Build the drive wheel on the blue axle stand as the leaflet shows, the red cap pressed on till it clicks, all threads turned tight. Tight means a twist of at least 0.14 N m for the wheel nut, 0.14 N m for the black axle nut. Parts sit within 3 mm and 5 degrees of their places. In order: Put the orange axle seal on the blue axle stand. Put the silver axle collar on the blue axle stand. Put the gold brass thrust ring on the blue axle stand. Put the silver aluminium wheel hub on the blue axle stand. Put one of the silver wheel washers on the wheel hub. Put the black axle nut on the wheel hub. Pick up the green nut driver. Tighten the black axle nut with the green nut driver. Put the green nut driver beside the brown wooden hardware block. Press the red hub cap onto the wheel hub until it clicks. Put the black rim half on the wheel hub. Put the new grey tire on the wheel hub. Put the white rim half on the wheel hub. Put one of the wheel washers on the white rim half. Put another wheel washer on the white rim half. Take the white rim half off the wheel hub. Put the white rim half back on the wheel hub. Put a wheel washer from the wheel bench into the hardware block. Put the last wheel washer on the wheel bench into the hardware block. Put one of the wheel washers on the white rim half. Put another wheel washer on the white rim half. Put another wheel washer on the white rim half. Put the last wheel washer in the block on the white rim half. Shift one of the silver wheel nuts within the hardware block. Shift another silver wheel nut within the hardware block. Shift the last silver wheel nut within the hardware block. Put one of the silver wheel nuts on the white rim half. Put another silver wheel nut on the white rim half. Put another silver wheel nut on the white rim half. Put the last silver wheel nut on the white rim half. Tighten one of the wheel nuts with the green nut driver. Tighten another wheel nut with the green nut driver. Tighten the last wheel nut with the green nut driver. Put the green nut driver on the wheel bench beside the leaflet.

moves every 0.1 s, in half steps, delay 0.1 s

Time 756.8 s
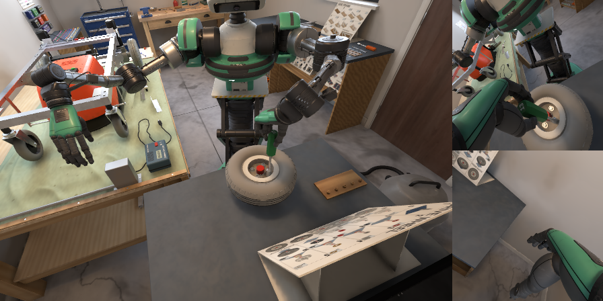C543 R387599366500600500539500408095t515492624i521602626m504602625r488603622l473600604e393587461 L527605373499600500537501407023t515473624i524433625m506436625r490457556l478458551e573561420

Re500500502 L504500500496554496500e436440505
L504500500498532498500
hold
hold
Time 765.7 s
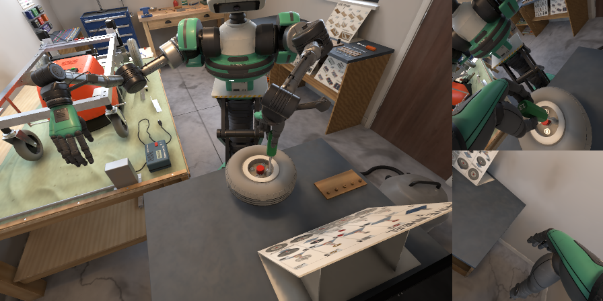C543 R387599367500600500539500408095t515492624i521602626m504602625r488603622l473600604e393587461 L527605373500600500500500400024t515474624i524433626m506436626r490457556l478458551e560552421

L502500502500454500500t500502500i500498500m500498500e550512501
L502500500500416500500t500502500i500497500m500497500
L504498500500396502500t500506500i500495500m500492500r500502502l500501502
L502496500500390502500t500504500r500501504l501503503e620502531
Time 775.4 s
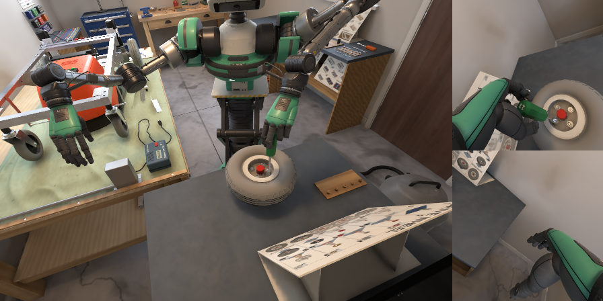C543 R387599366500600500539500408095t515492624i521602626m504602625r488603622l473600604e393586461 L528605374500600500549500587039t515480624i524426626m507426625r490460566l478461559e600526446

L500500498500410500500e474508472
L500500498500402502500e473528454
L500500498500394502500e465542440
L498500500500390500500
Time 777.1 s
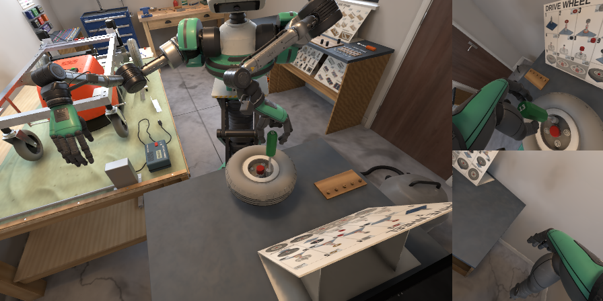C543 R387599367500600500539500408095t515492624i521602626m504602625r488603622l473600604e393587461 L528605374500600499400500500039t515480624i524426626m507426625r490460566l478461559e563535427

hold
Lt500499500i500503500m500502500
Lt500495500i500506500m500505500
Li500506500m500505500
Lt500496500i500507500m500505500
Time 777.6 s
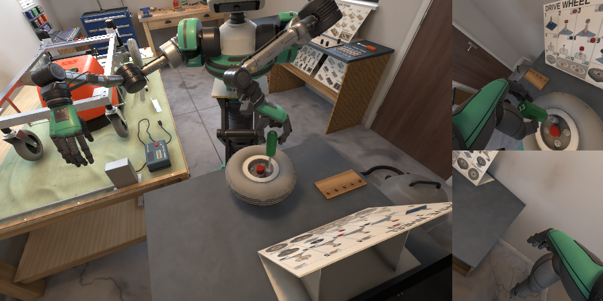C543 R387599367500600500539500408095t515492624i521602626m504602625r488603622l473600604e393587461 L528605373500600499400500500033t515478624i524430626m507429625r490460566l478461559e563535427

Lt500496500i500507500m500505500
Lt500499500i500504500m500505500
Lt500501500i500501499m500505500
Lm500506500
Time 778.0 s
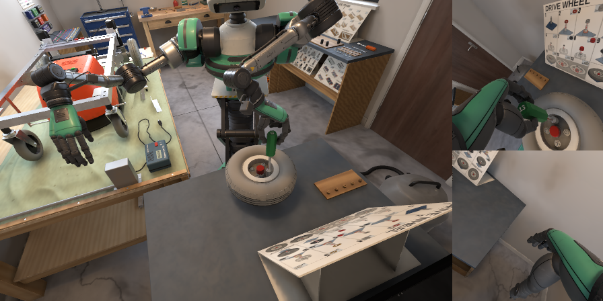C543 R387599367500600500539500408095t515492624i521602626m504602625r488603622l473600604e393587461 L528605373500600499400500500027t515476625i524435626m507435626r490460566l478461559e563535427

Lt500497499i499504499m500501499
Lt500490498i499506499m500502498r500499499l501499499
Lt501486497i499507499m499503498r500500497l501499497
L500500500500504500500
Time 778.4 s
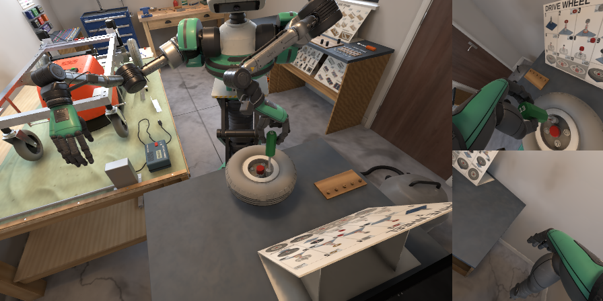C543 R387599367500600500539500408095t515492624i521602626m504602625r488603622l473600604e393587461 L528605373500600499400500500025t515476624i524436626m507437625r490460565l479461559e564535427

L500500500500512500500i499507498r500500497l501500497
L502498500500544500500i499508498r500500497
L502498500500582500500r500500497l500500498e548472521
L500498500500604500500t501488498i499509498m500504499r500500497l500500498
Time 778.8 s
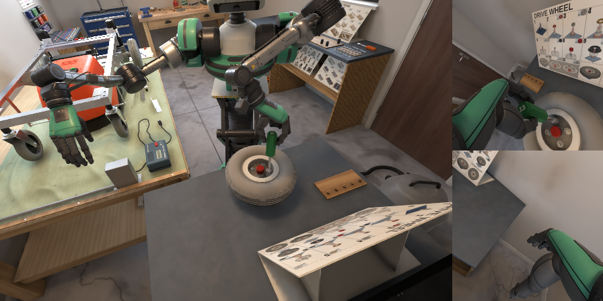C543 R387599366501600500539500408095t515492624i521602626m504602625r488603622l473600604e393587461 L528605373500600500402500521024t515475624i524436626m506438625r490460561l479461555e566534428

L500498502498608500500t501486497i498510497l500500498
L502498502498608500500t501485497m500504498r500499497l500499498e586488537
L502498500498608500500l500499498
L500498500500608500500
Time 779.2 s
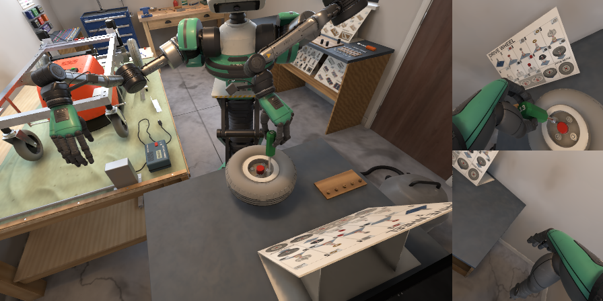C543 R387599367501600500539500408095t515492624i521602626m504602625r488603622l473600604e393587461 L528606373500600500445500584023t515475624i524436626m506438625r490459558l479460553e582530434

L500496500500608500500r499499499l500499499
L504496500498606500500
L504496498498602500500
L504498498498598500500r500498499
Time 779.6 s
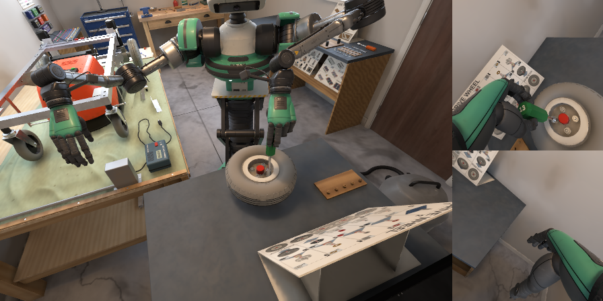C543 R387599366501600500539500408095t515492624i521602626m504602625r488603622l473600604e393587461 L528606374500600500519499598023t515475624i524436626m506438625r490459557l478459551e601536440

L502496498500592500500
L502496498500588502500e528562498
L500498498500588502500e518580484
L504500498500592500500e502588470
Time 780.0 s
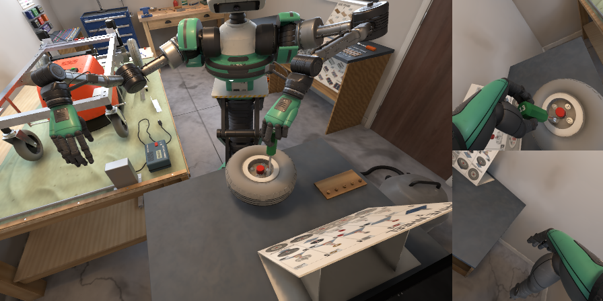C543 R387599367500600500539500408095t515492624i521602626m504602625r488603622l473600604e393587461 L527605374501600500575500566023t514475624i524436626m506438625r490457556l478459551e610547442

L504500498502598500500
L500502500502606500500
L498500500500610500500e437520447
L498500500500610500500
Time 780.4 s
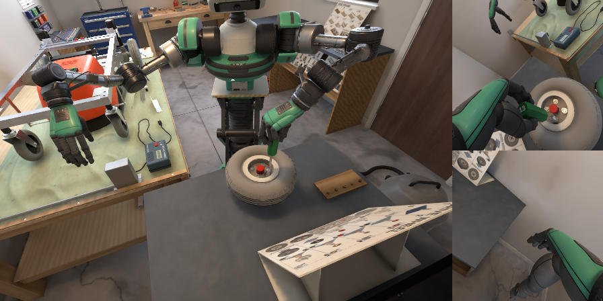C543 R388599367500600500539500408095t515492624i521602626m504602625r488603622l473600604e393586461 L528605373501600500600499500023t514475624i524436626m506438624r490457556l478459551e606561435

L498500500500608500500
L498502502500608500500e397500447
L500502502498610498500i498511496m500503499
L500500502498608498500
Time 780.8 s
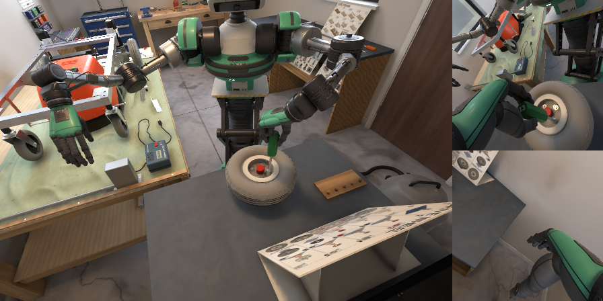C543 R387599366500600500539500408095t515492624i521602626m504602625r488603622l473600604e393586461 L528606373499600500572501430023t514475624i524436626m506438624r490457556l478459551e588563424

L498500502500592496500e402484479
L498502502500574496500e418460491
Re500498498 L500500502498564496500e424440499
L502500500498552498500e436446507
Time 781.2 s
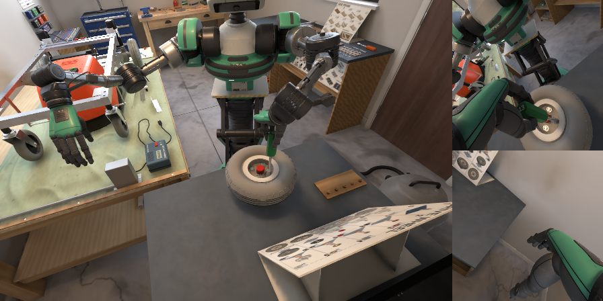C543 R387599367500600500539500408095t515492624i521602626m504602625r488603622l473600604e393586461 L527605373499600500518500402023t514475624i524436625m506438625r490457556l478459551e568559420

L504500498498530498500
hold
hold
hold
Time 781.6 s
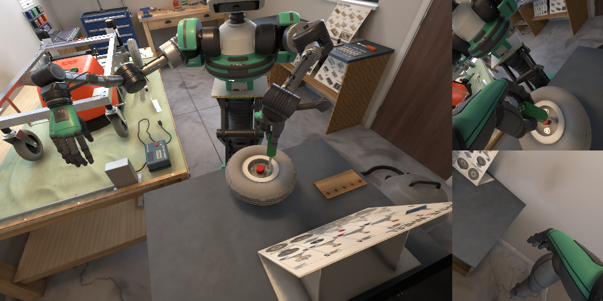C543 R387599367501600500539500408095t515492624i521602626m504602625r488603622l473600604e393587461 L528605373500600500499500400023t514475624i524436625m506438625r490457556l478459551e560552421

Lt504485496i499511497
hold
L498500502
hold
hold
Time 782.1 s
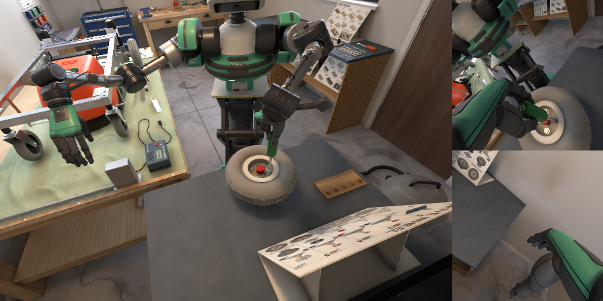C543 R387599367500600500539500408095t515492624i521602626m504602625r488603622l473600604e393586461 L528605373500600500499500400023t515475624i525436626m506438625r490457556l478459551e560552421

Lt502488497i498510497m500502500
L502500502500498500500t501495499i499504499m500501500
Lt500501500i500499500m500500499
L500500500500490500500t500501500m500499500
L500500498500456500500t500501500i500498500m500498500e536510500
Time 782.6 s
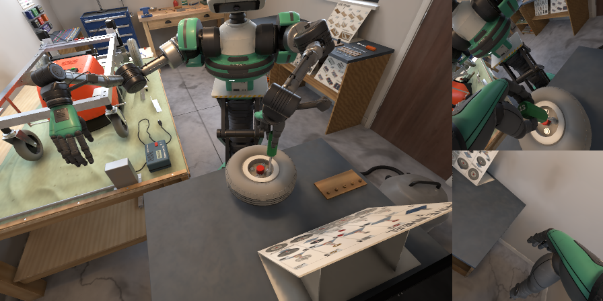C543 R387599367500600500539500408095t515492624i521602626m504602625r488603622l473600604e393586461 L528605374500600499500499400025t515476624i524435626m506437625r490457556l478459551e561552421

L502500498502418500500t500502500i500498500m500497500
L504498500502396502500t500504500i500495500m500495500
L504498502500392502500t501505500i500492500m500492500r500501502l500501504e620508527
L502496502500390502500t501503500m500493500r500502506l500501503e626518538
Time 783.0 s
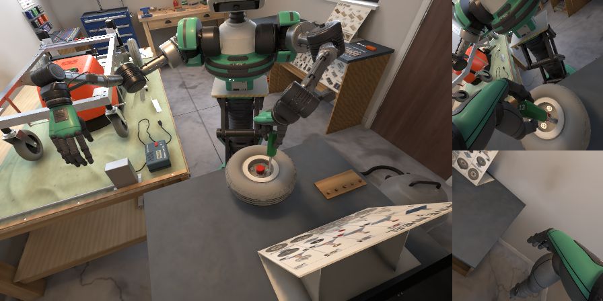C543 R387599366501600500539500408095t515492624i521602626m504602625r488603622l473600604e393586461 L528606373501600500547500412030t514478624i525432626m506434625r490457556l478459551e573552422

L502496500500390502500t500501500i499497499r500501504l501502506
L500494498500392502500r500503504l501501504
L500494500500392502500t500499500r500502504l501501504e585476561
L500498502500392502500l500500502
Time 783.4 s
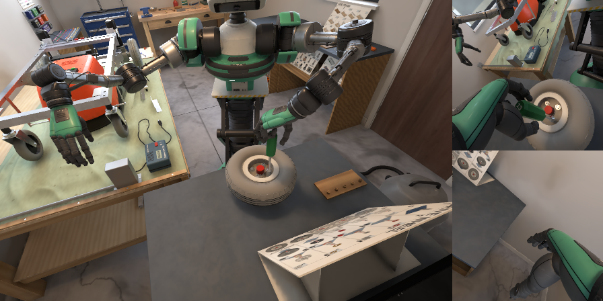C543 R387599366500600500539500408095t515492624i521602626m504602625r488603622l473600604e393586461 L528606373501600500595499469039t515481624i524426625m506427625r490459561l479461557e597554429

L500498502498394502500l500500502e553456559
L498496500498400502500r500499502
L498496502498408502500
L498500502500416502500e486426530
